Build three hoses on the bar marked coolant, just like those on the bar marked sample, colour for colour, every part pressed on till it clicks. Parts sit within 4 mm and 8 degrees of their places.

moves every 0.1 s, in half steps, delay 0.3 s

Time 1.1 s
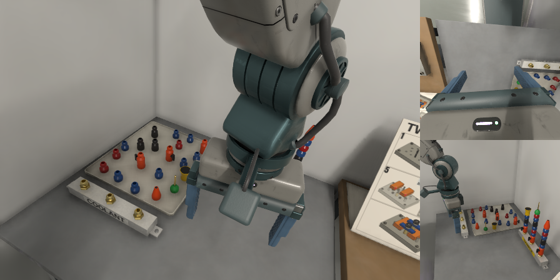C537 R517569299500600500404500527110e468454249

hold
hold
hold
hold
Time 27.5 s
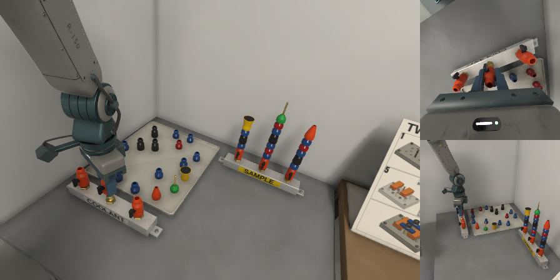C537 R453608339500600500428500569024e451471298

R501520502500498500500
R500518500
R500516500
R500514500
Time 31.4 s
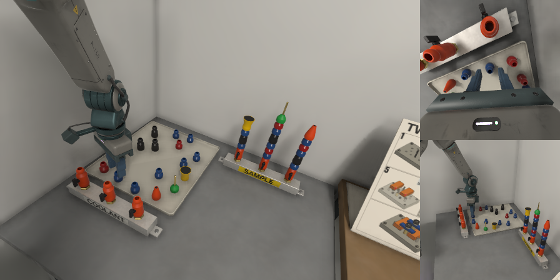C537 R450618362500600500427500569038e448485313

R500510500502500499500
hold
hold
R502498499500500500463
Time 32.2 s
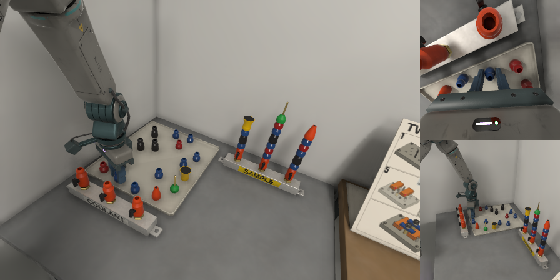C537 R450624362500600500427500569027e448489317

hold
R500490500
R499476498
R497454497
R492434494
R479422481
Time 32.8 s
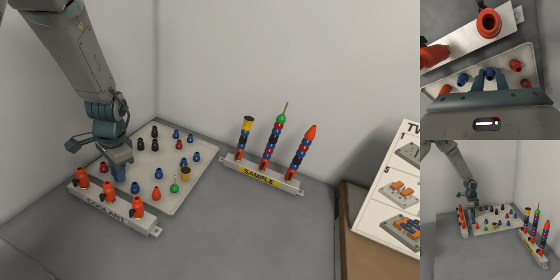C537 R450623362500600500427500569025e448489317

R467418468
R455426460
R450440454
R452458457
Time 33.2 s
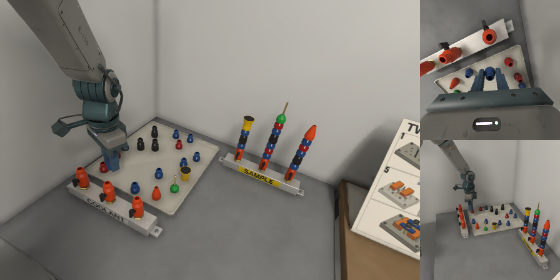C537 R446608359500600501427500568025e447480309

R460474463
R475494477
R487508488
R495508497
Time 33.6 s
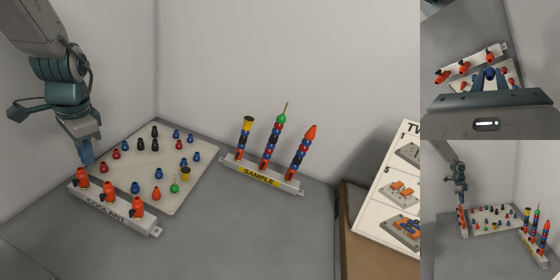C537 R437597351500600501427500569025e442470295

hold
hold
hold
R500512500
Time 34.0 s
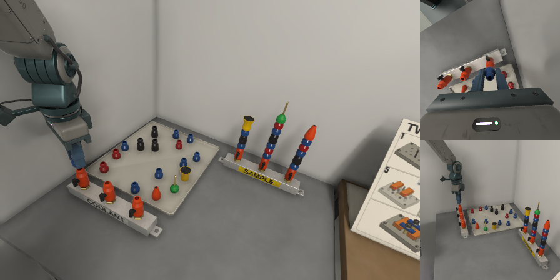C537 R434597347500600500427500569025e440469293

R500520500
R500522500
R500520500
R502518499
R503516500
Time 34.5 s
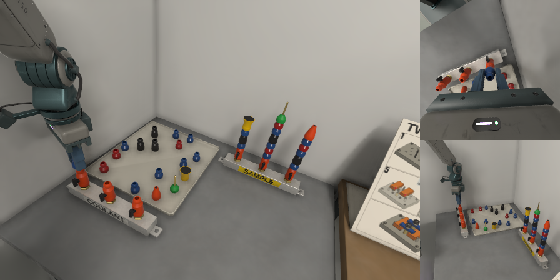C537 R434599347500600500427500568025e440470295

R500514500
R500512500
hold
hold
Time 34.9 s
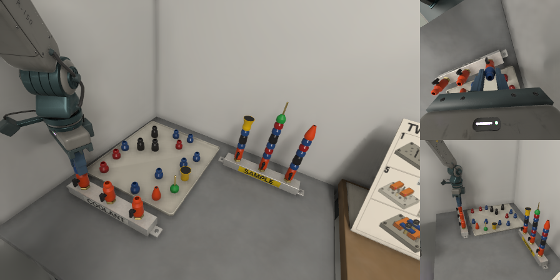C537 R434603347500600500427500568025e440472297

R500504500498500501514
R500502500
hold
R500496500
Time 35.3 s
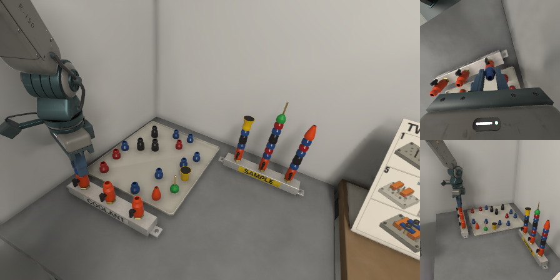C537 R434604347500600500427500568025e439473298

R500486500
R500472500
R503454500
R510444502
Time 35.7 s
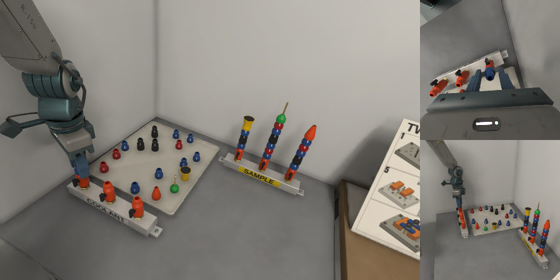C537 R434604347500600500427500568039e440473298

R530460504500494500500
R550486510500484500500
R569520512500476500500
R580546513499470498500
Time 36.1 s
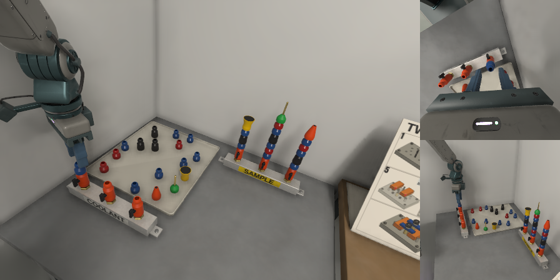C537 R435594348500600500427500568039e442469292

R583562513499466498500
R577566513500468500500
R564562511500478500500
R549554508500488500500
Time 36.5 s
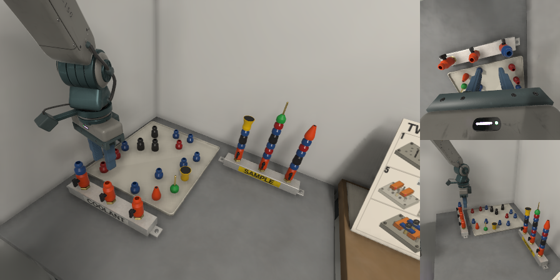C537 R450600350500600500415500553039e449470296

R528540505500494500500
R514526501
R504512499
hold
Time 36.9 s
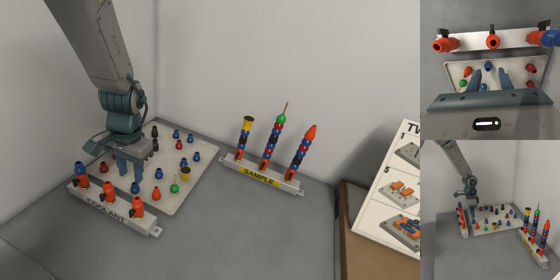C537 R463613353500600499408500540039e458478307

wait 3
R498508501
R500518503
R501532502
R500538500
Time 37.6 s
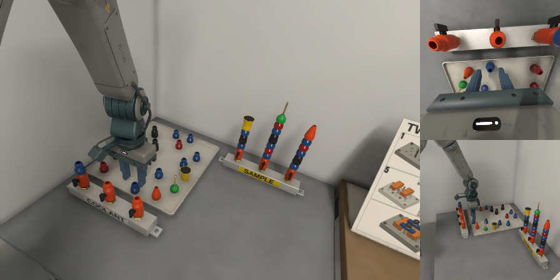C537 R464615353500600500408500540039e460480309

R499532498
R500520500
R500510500
hold
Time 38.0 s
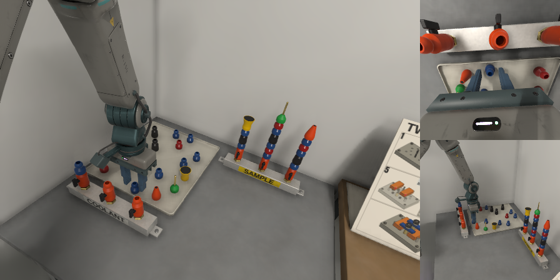C537 R464621353500600500408500540039e460484313

R500500500
R500500500500500500461
hold
hold
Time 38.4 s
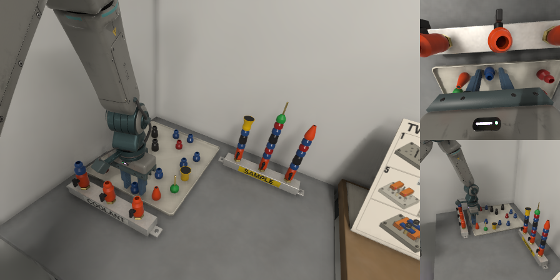C537 R464624353500600500408500540039e460486315

hold
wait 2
R502488499
R502474499
R503452492
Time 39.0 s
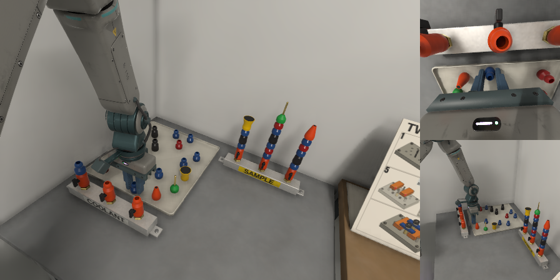C537 R464624353500600500408500540024e460486315

R506436482
R511424464
R520424446500500500500
R523432435
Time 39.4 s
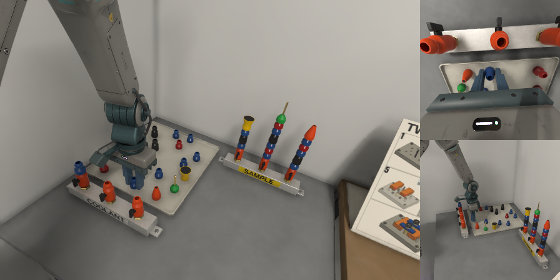C537 R464617352500600500408500540024e460482311

R524442430
R523458435
R520474446
R513494466
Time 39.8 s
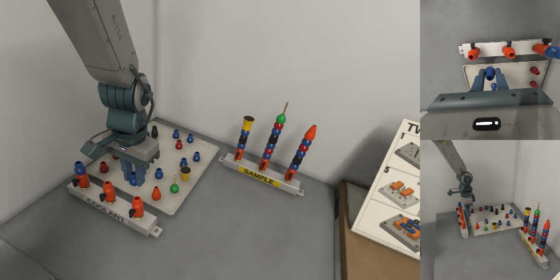C537 R468601340500600501408500539024e461469296

R507506484
R503508495
R502504499
hold
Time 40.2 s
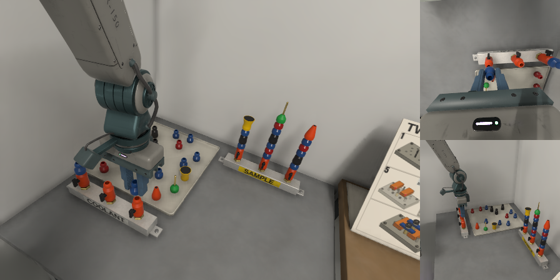C537 R472596331500600500408500539024e463463285

hold
hold
R500510500
R500518500
R500522500
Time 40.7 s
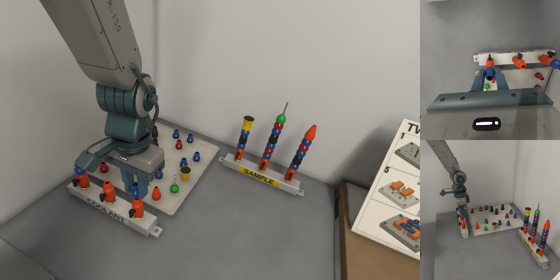C537 R472598330500600500408500539024e463463286

R502520499
R502518499
R500516500
R500514500
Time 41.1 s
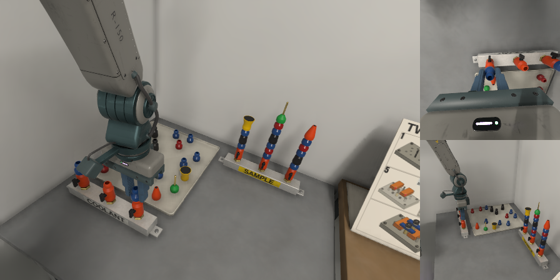C537 R472601330500600500408500539024e464465289

R500510500
R500508500
hold
hold
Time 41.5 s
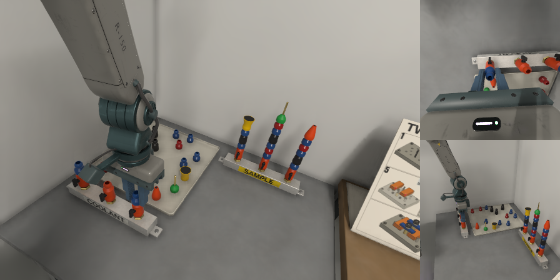C537 R472604330500600500408500539024e464467292

R500504500500500500514
R500500500
hold
R500496500
R500486500
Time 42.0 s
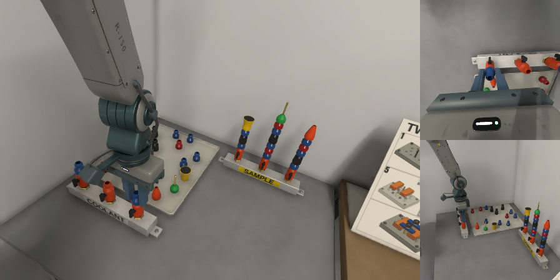C537 R472604330500600500408500539031e464467292

R501472502
R502452506
R505440515
R512450542
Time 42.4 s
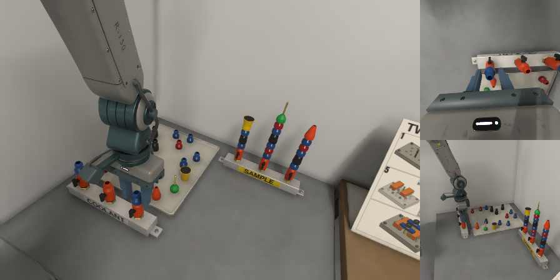C537 R472603330500600500408500539038e464466291

R521472571503500500500
R530496593504500499500
R532510602504500499500
R532520605505500496500
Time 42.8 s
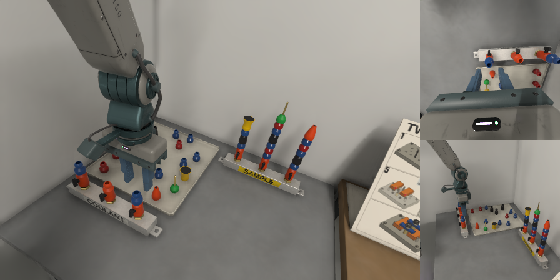C537 R473593332500600500408500539038e463462284

R532526605507500496500
R530528603507500496500
R530528603507500496500
R532528605507500496500
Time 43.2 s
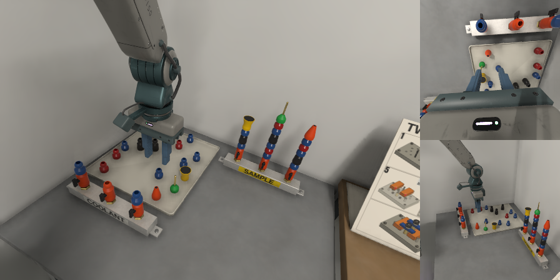C537 R480593356501600503408500539038e466470296

R532528605507500496500
R532528605509500498500
R530530603509500498500
R529532602507500496500
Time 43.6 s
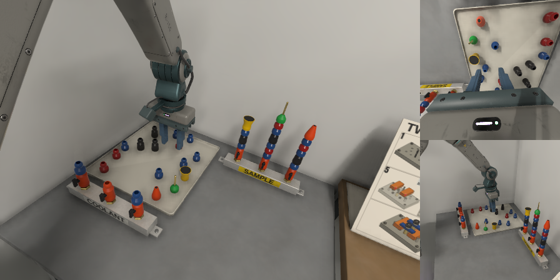C537 R486599378504600508408500539038e469482310

R528534597
R525534584504500499500
R520534567504500499500
R512528542
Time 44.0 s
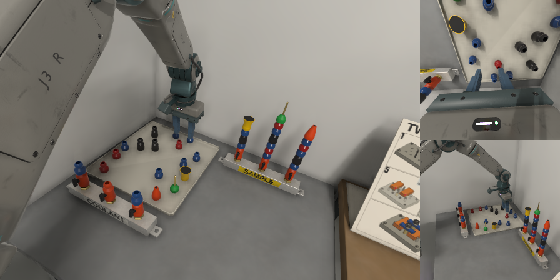C537 R493606400505599512408500540038e472498323

R505522522
R502512509
hold
hold
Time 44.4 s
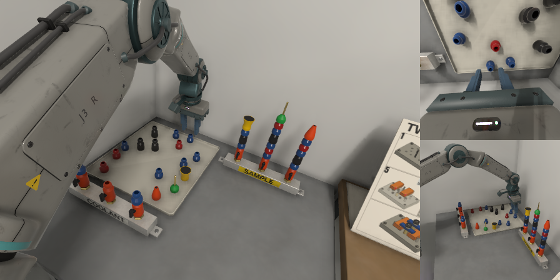C537 R497613415506599514408500540038e475514330

hold
hold
R500508500
R501518502
R501532502
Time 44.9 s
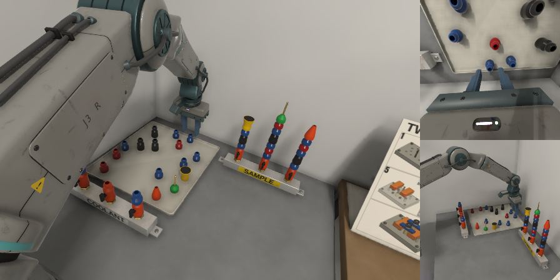C537 R497614416506599514408500540038e475516331

R501540502
R500536500
R500522500
R500510500
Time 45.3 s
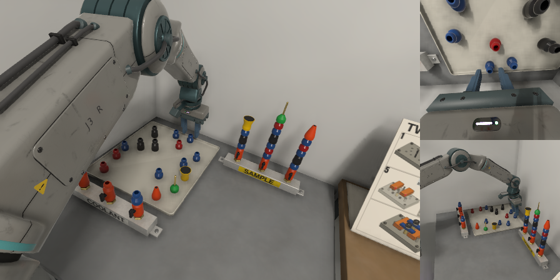C537 R498617416506599514408500540038e476519332

hold
R500500500
R500500500500500500462
hold
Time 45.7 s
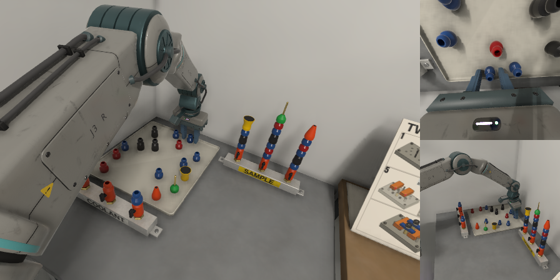C537 R498623416506599514408500540038e476522333

hold
hold
hold
hold
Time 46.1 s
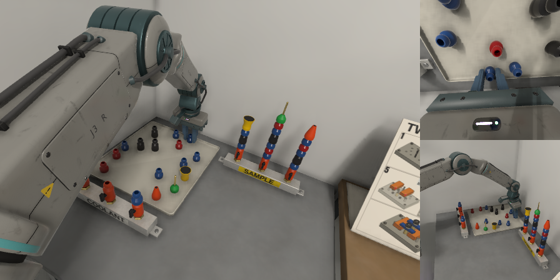C537 R498623416506599514408500540024e476523333

R500488500
R497474497
R493458485
R484452469
R470452447
R458458426
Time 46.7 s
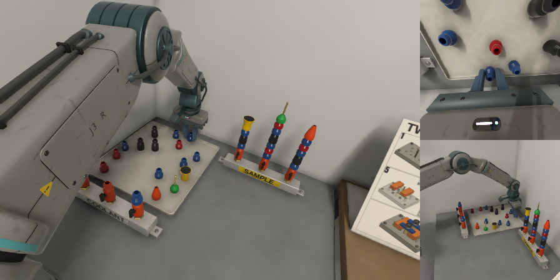C537 R497621416506599515408500540024e476520333

R451464415
R449470412
R449474412
R449476412
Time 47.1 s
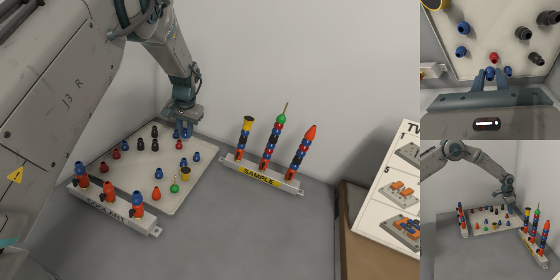C537 R491611405506599515408500540024e471503326

R450476411
R450476411
R449476412
R449476412
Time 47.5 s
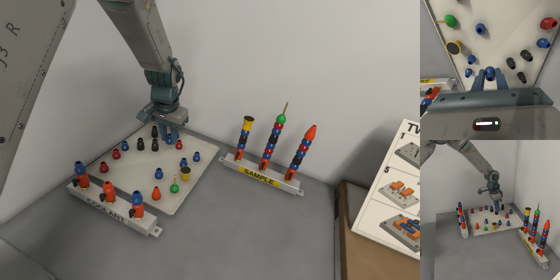C537 R480605386506599515408500540024e464487315

R449478412
R449478412
R450480414
R451484415
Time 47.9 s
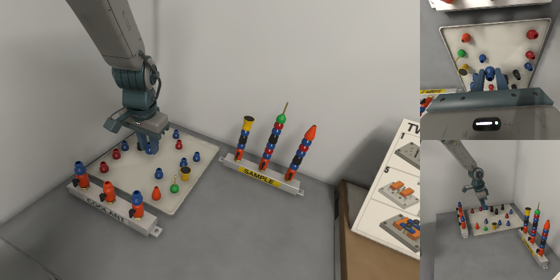C537 R469600367506599515408500540024e458474303

R458492426
R466498442
R479506463
R489510481
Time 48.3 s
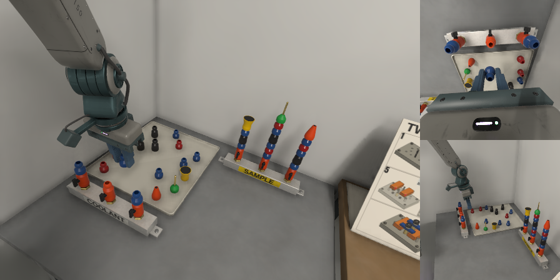C537 R459596348507599515408500540024e451466290

R495510491
R499504498
hold
hold
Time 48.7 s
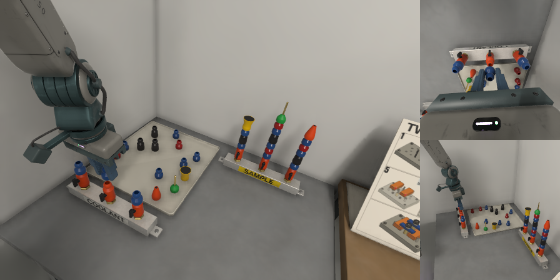C537 R454597339507599514408500540024e448464285

R498510501501500502500
R498518501
R498522501
R500522500
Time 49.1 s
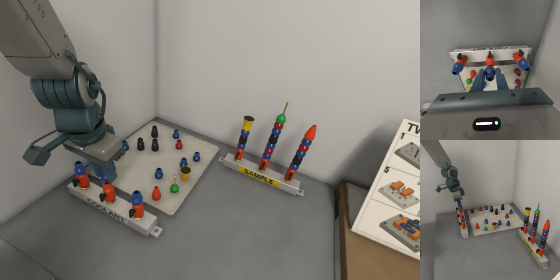C537 R453597339506599514408500540024e448464285

R500518500
R500516500
R500514503
R500512503
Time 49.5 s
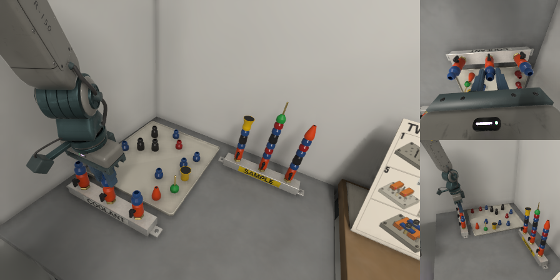C537 R453602339506599515408500540024e448466289

hold
hold
R498504501500500500515
R500500500500500500514
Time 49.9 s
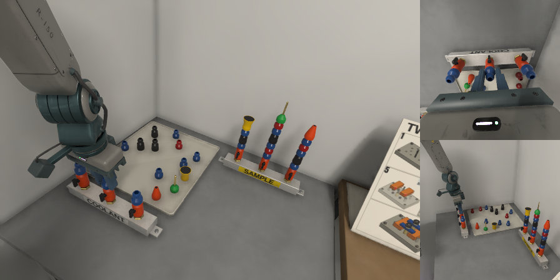C537 R453604339506599515408500539024e448467292

R500498500
hold
R500486500
R500472500
R497452503
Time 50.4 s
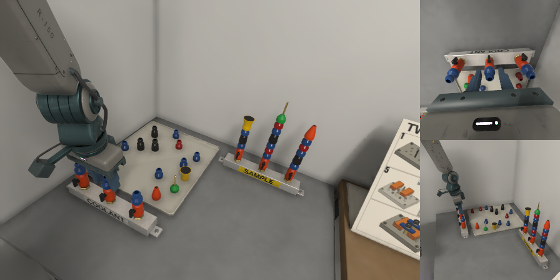C537 R453604339506599514408500539038e448467291

R495442510500496500500
R485460531500484500500
R475490553500468500500
R466524571499448498500
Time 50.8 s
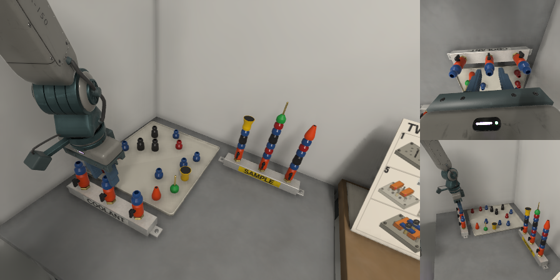C537 R453598339506599515408500539038e448464286

R460548579500432500500
R458560580500430500500
R460564576500436500500
R465562564501454502500
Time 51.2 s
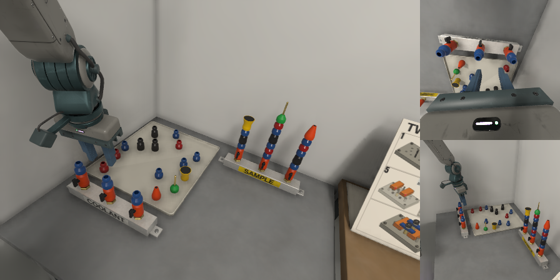C537 R448595349503599515401500517038e450465289

R474554549501472502500
R485540529501486502500
R493528514
R498514504
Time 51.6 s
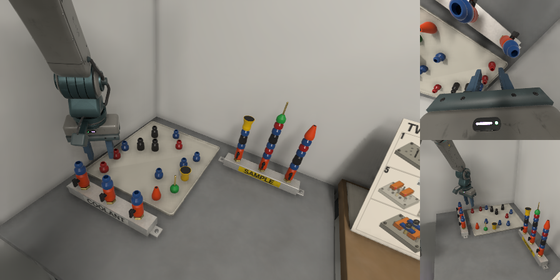C537 R439608365496599515404500472038e454478307

hold
hold
hold
hold
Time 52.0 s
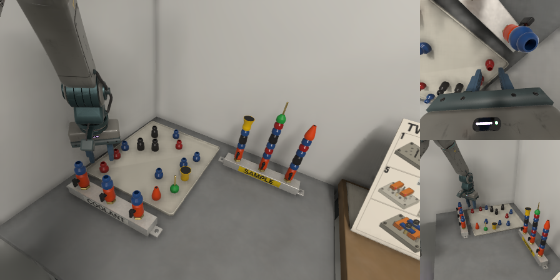C537 R437614369494599515406499466038e454484313

R500508500
R500518500
R500532500
R502540499
R502534499
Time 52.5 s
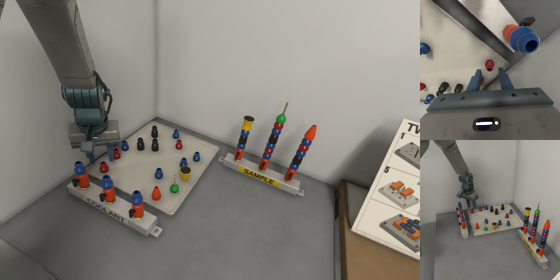C537 R437615369494599515406499466038e454484313

R500522500
R500510500
hold
hold
